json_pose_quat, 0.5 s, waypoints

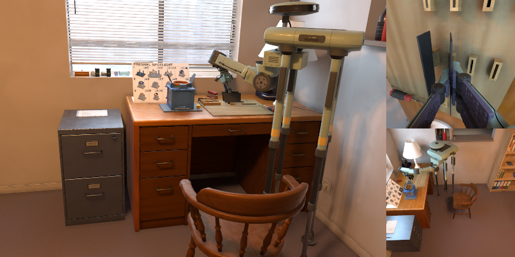R 572 -395 73, -39 14 -91, 61 -70 -37, 1. Base. Camera -252 1900 576, 41 -86 -31, -89 -45 5
{"arm": {"position": [0.572, -0.395, 0.073], "rotation": [0.141, -0.908, -0.361, 0.161], "gripper": 0.001}, "base": [0.000, 0.000, 0.000]}

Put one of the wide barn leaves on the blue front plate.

{"arm": {"position": [0.577, -0.393, 0.108], "gripper": 0.000}, "base": [-0.001, 0.000, 0.000]}
